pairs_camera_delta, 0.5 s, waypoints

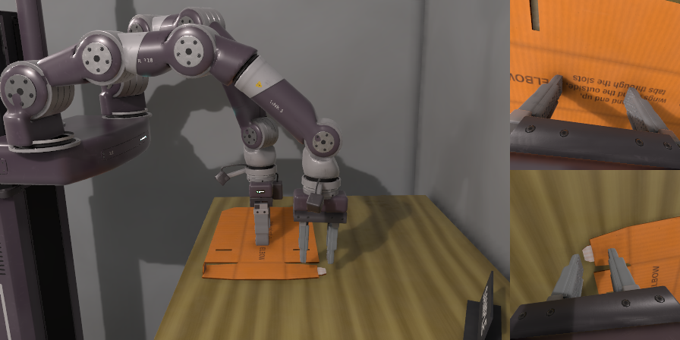R 116 160 916, -2 97 26, -100 -3 4, 40. L 19 138 1100, 4 97 25, 6 -25 97, 93. Base. Camera 424, -3 -97 -25

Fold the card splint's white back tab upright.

R: position x=+1 y=+34 z=+8 rotation rx=+0.0 ry=+0.0 rz=-0.1 grip=-7 | L: position x=-2 y=+12 z=+4 rotation rx=+0.9 ry=+0.0 rz=-0.2 grip=+1 | base forward=+0 left=+0 turn_left=+0.0
